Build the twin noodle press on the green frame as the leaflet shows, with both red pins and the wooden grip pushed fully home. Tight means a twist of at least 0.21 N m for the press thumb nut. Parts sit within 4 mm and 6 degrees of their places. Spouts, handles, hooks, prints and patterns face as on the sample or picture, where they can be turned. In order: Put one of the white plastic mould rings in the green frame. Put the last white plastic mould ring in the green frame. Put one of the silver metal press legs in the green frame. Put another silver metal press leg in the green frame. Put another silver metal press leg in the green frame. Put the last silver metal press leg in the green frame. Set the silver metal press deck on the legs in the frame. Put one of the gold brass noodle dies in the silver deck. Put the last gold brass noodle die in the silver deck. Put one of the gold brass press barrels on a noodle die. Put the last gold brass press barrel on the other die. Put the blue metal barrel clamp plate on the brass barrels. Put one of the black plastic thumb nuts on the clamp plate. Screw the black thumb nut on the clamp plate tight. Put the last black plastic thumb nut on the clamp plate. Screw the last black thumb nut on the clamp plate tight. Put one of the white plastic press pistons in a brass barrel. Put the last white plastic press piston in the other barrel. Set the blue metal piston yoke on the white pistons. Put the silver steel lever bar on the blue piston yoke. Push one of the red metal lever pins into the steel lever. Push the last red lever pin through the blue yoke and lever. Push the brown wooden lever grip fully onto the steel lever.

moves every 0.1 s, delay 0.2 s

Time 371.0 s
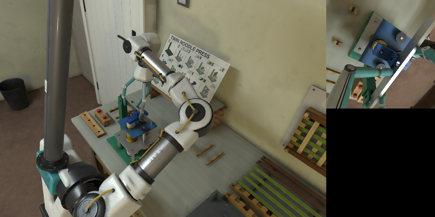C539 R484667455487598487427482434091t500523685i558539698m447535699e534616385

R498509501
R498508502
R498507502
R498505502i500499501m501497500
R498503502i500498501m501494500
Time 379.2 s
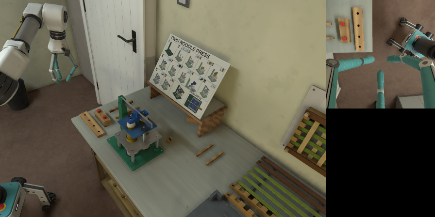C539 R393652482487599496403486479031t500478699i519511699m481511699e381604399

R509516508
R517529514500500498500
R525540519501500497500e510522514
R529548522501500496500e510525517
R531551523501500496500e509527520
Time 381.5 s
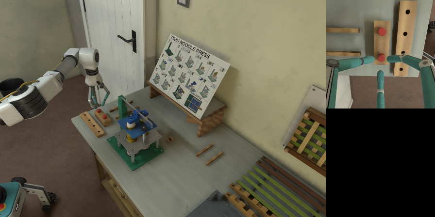C539 R422706504500600500402500479031t500478699i519511699m481511699e388634418

hold
hold
R499508499e500503502
R498516499
R498523499
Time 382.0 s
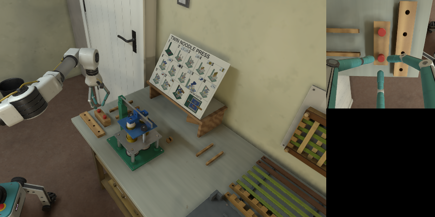C539 R422706504500600500402500479031t500478699i519511699m481511699e388634417

R499523500
R499516500
R499508500
hold
R499500500
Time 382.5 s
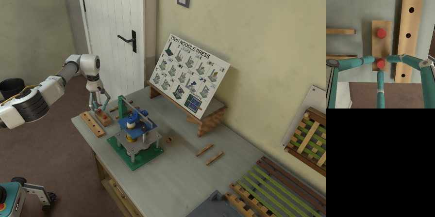C539 R422714503500600500402500479031t500478699i519511699m481511699e389637417

hold
hold
Rt500505500i496498500m504498500
hold
Rt500505500i496498500m504498500
Rt500505500i496498500m504498500
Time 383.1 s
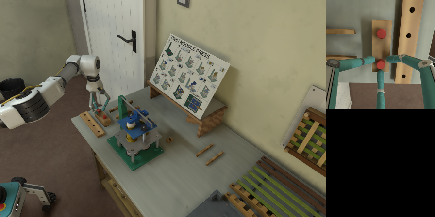C539 R422714503500600500402500479024t500482699i516509699m484509699e390637417

Rt500505500i496498500m504498500
Rt500505500i496498500m504498500
Rt500501500i499499500m501499500
Rt500508497i490494496m510493496
Rt500516494i480488491m520488491
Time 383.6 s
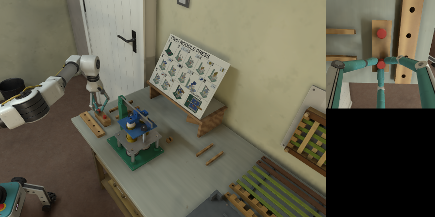C539 R422714503500600500402500479016t500487700i513508700m487508700e390637417

Rt500520491i474485487m526485487
Rt500519492
Rm525485488
hold
hold
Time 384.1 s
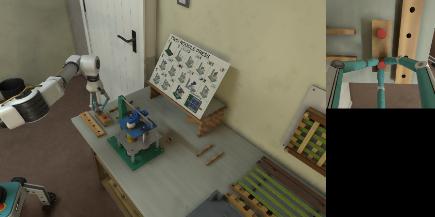C539 R422714503500600500402500479013t500489698i512507699m488507699e390637417

R498488500
R498477500500500499500
R498464499501499498500e496483498
R498458497503498495500e498477489
R498458492506497491500e502471471
R498462486510495487500
R496469479512494485500
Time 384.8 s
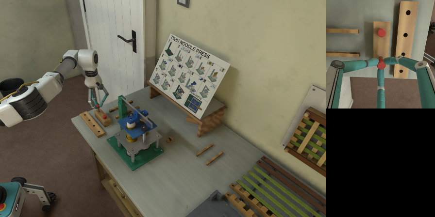C539 R422703503503600502403504478013t500489698i512507699m488507699e389629412

R496473474512493484500
R496477471512493483500
R496478470511494483500e501484436
R496481468511494483500e498486438
R497482468510494484500
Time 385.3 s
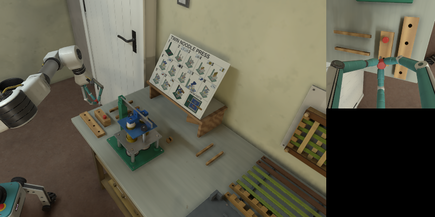C539 R424691495524595520408529472013t500489698i512507699m488507699e393619386

R498484468510494484500
R500484470509494484500t500517494i474486488m526486488
R502484471509495483500
R503484473509495483500
R506485474509495483500
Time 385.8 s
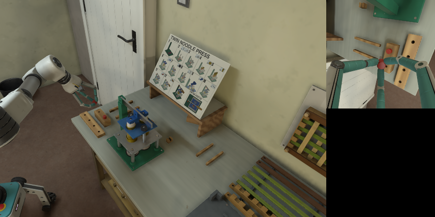C539 R425683482543582537421554472013t500489698i512507699m488507699e391617361

R508485476508496484500
R510485477508496484500
R511486479507496483500
R513486479507496483500e494524464
R514486480507497483500e494527465
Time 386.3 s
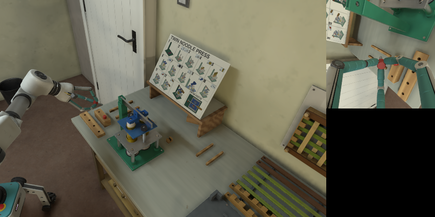C539 R430676472558564550438575476013t500489698i512507699m488507699e390624343

R516486482508497484500e494530467
R517487483507498484500e495532470
R518488484507498483500e494532471
R517490485507498483500
R516492486507498483500i473487488
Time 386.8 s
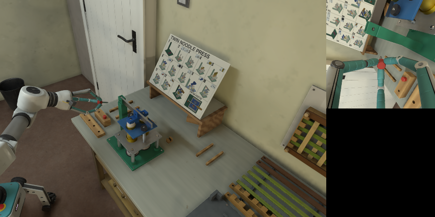C539 R438669465568543559458589483013t500489698i512507699m488507699e388635330

R516495487507498484500
R514497488506499484500
R513500489506499484500
R510505491506499484500
R508509493506499485500
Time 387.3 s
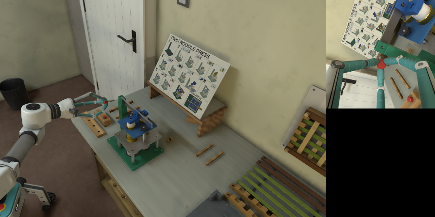C539 R446665459574521564480598492013t500489698i511507699m488507699e386650323

R504511496505499487500
R502510498504500490500
R500506500502500494500
R499502501501500497500
hold
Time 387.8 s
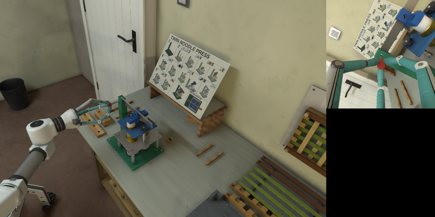C539 R449668457576502565498600499013t500489698i511507699m488507699e385663321

R499499501
hold
hold
hold
hold
R499498502
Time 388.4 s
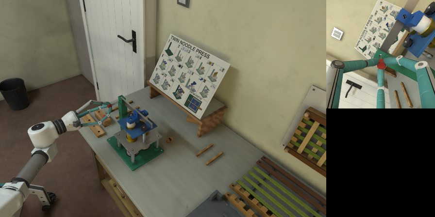C539 R449668457576500565499600500013t500489698i511507699m488507699e385664321

Rt500516494m527486487
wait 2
R500498503499500501500
R502498504498500502500
R504498506497500502500
R506498506498500502500
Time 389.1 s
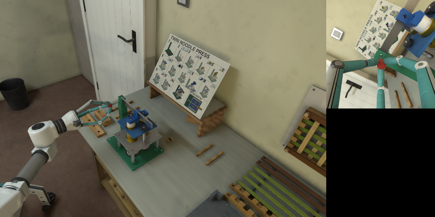C539 R450668457576501565499600500013t500489698i511507699m488507699e386664321

R506498507
R506498507
R506498507
R506499507
R506499506
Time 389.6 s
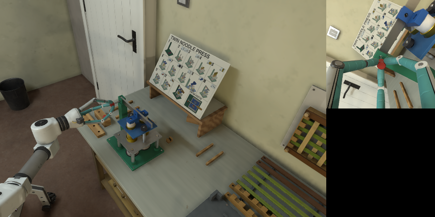C539 R452668460576504565497600497013t500489698i511507699m489507699e387661323

hold
hold
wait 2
R503499505
R506499507
R508499509
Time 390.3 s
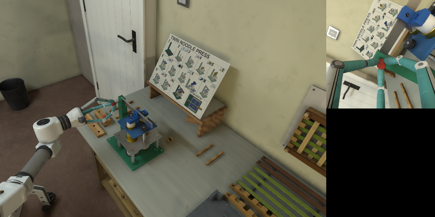C539 R453668461576504565497600497013t500489698i511507699m489507699e388661325

R509499509
R509499509
R509499509
hold
hold
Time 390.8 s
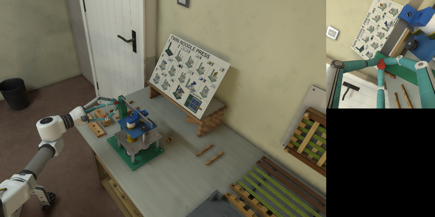C539 R456668463576504565497600497013t500489698i511507699m489507699e389661327

hold
hold
R503499504
R505499506t500515495i472487487m527487487
R507499507
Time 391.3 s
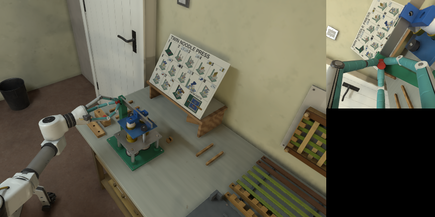C539 R457668464576504565497600497013t500489698i511507699m489507699e390661328

R507499508
hold
R504499505
hold
hold
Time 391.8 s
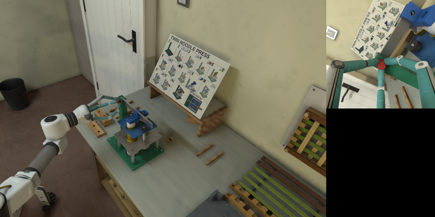C539 R459668465576504565497600497013t500489698i511508698m488508698e391662330

R501499503t500511497i479490492m521490492
R499499501t500504499i493497498m507496498e498497496
R499499501t500499500i501500500m499500500e498497496
R499499501t500499500i501501500m499501500e498499497
Rt500498500i501501500m499501500
Rt500498500i501501500m498501500
Rt500497500i502501500m497502500
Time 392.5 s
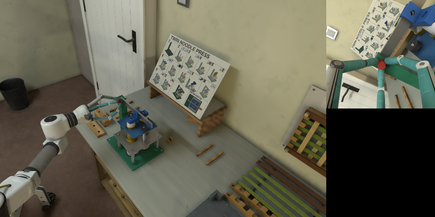C539 R459668465576504565497600497017t500487699i514509699m487509699e391660329

Ri502502500m497502500
Rm497503500
hold
R499500501
hold
hold
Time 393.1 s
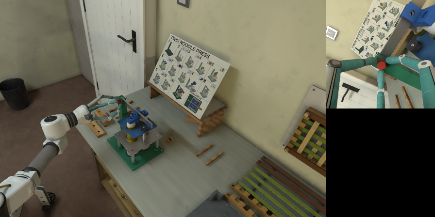C539 R459668465576504565497600498023t500484699i516510699m484510698e391660329

R491500495t500496500i502501500m496504501
R485499490499500500500t500495501i503501501m494504502
R483494488497500502500
R486489492495500505500i501500500m500499500
R490488499493500509500t500499500m502498500
R493489504491500511500
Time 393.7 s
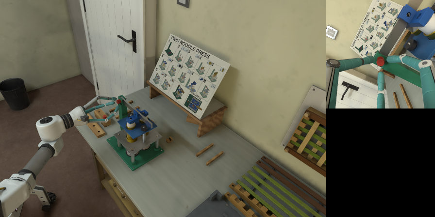C539 R455667462576506565496600496032t500479699i519511700m478513700e389660326

R494492507490500512500
R494495509489500513500m501499500
R494498510489500514500
R493501511489500514500
R492503512489500514500
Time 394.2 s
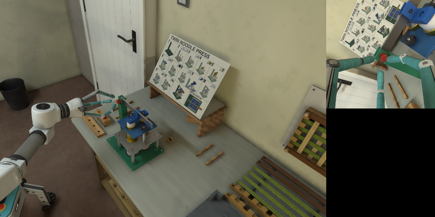C539 R452666464572529563478596481031t500478699i519511699m481511700e388641328

R492505513488500514500
R492507514488500514500
R492508515488501514500
R492511515488501514500
R492512516488501514500
